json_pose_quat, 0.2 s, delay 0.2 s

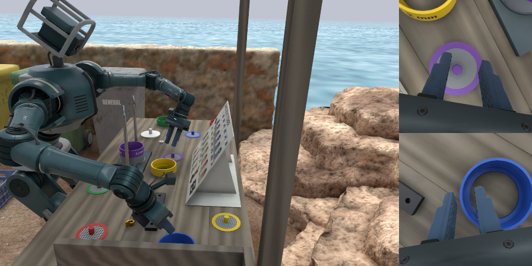R 532 -508 78, 36 36 -86, 71 -70 1, 24. L 462 65 78, -31 -34 -89, -76 65 1, 35. Base. Camera 645 -1167 613, -4 93 -37, 100 5 2
{"right": {"position": [0.532, -0.508, 0.078], "rotation": [0.100, -0.889, -0.374, -0.245], "gripper": 0.024}, "left": {"position": [0.462, 0.065, 0.078], "rotation": [0.218, 0.408, -0.882, 0.094], "gripper": 0.035}, "base": [0.000, 0.000, 0.000]}

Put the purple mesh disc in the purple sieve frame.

{"left": {"position": [0.474, 0.070, 0.071], "rotation": [0.240, 0.377, -0.889, 0.101]}}
